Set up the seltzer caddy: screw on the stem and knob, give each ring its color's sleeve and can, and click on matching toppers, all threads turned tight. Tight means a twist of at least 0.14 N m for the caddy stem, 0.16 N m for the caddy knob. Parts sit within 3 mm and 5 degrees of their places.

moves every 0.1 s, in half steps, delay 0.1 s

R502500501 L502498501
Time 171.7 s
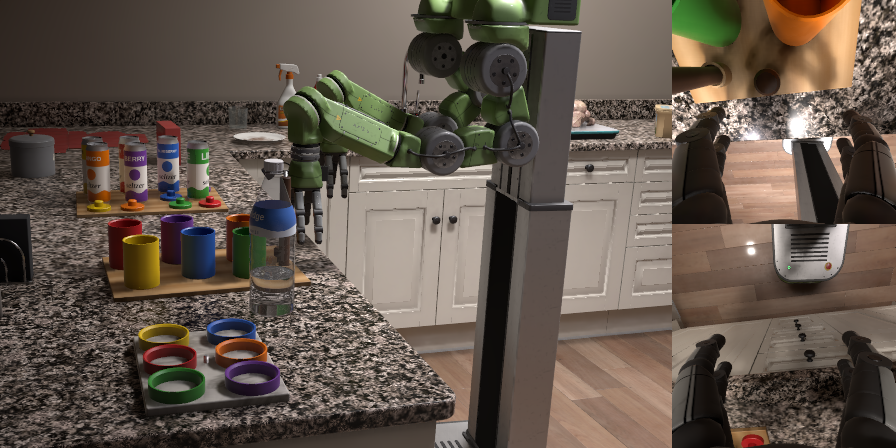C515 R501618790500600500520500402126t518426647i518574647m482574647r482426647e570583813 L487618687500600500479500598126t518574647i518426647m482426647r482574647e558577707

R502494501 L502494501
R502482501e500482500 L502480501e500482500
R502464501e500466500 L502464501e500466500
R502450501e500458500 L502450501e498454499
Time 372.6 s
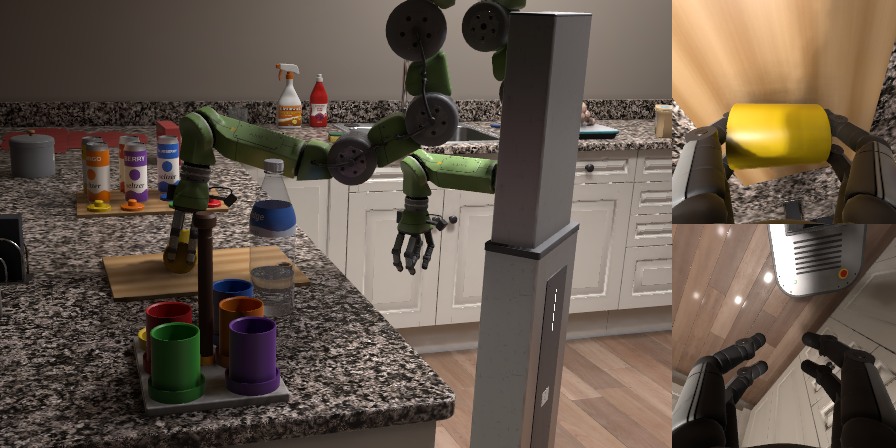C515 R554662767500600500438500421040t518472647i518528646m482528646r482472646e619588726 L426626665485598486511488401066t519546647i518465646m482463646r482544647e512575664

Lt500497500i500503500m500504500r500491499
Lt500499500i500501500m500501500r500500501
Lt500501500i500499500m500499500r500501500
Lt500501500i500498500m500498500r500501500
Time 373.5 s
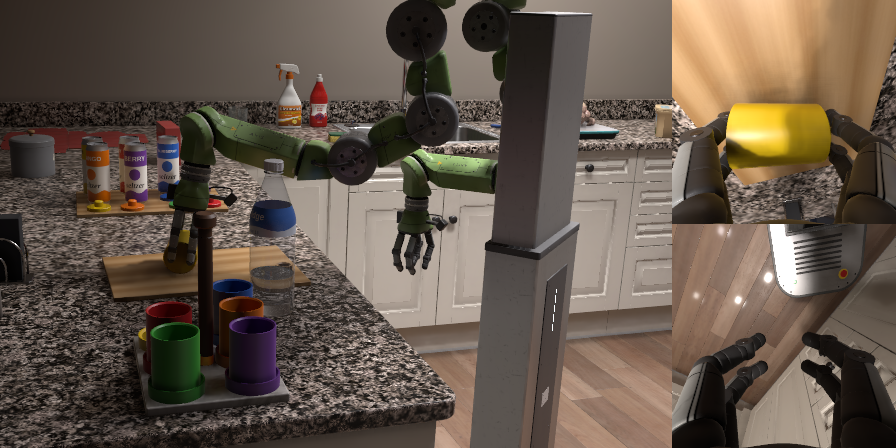C515 R554662767500600500438500421040t518472647i518528646m482528646r482472646e619588726 L426626665485598486511488401090t519557647i518451647m482450647r482554647e512574664

Lt500512500i500469496m500471496r500515499
Lt500509499i500487498m500489499r500509499
Lt500503500i500501501m500501501
Li500507502m500506502r500501500
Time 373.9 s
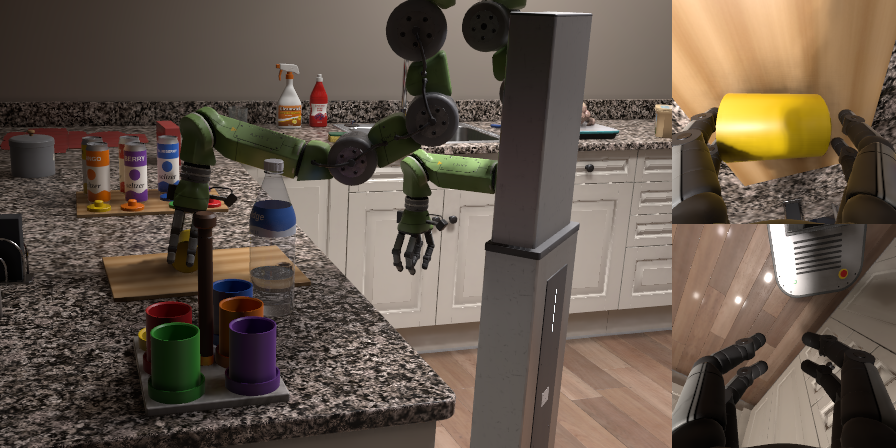C515 R554662767500600500438500421040t518472647i518528646m482528646r482472646e619588726 L426626665485598486511488401126t519570647i518425645m482426645r482568646e512575664

Lt500498500
Lm500503501
hold
hold
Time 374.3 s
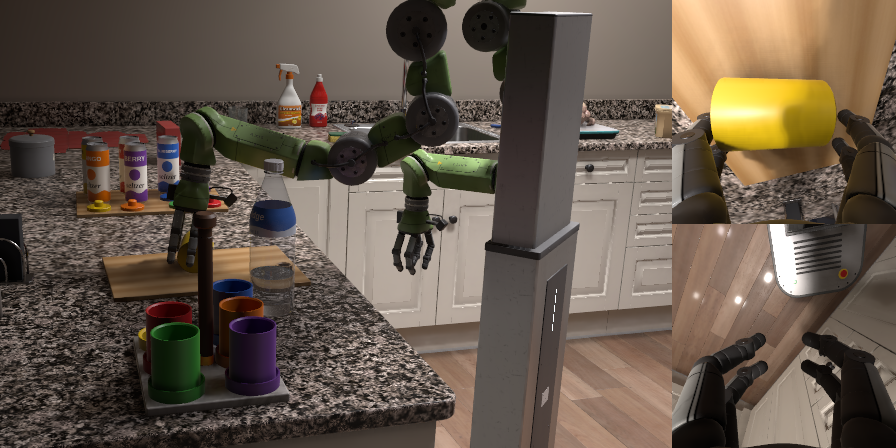C515 R554662767500600500438500421040t518472647i518528646m482528646r482472646e619588726 L426626665485598486511488401121t519568647i518432646m482431647r482568646e512575664

hold
hold
hold
hold
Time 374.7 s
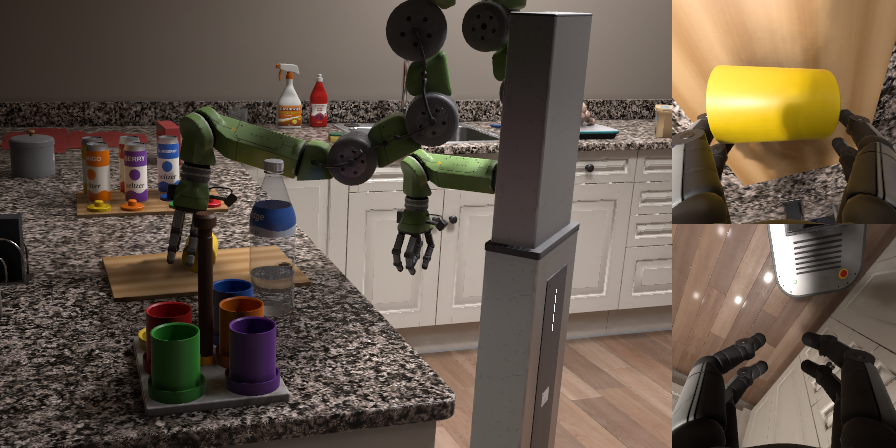C515 R554662767500600500438500421040t518472647i518528646m482528646r482472646e619588726 L426626665485598486511488401120t519568647i518432646m482432647r482568646e512575664

hold
hold
hold
hold
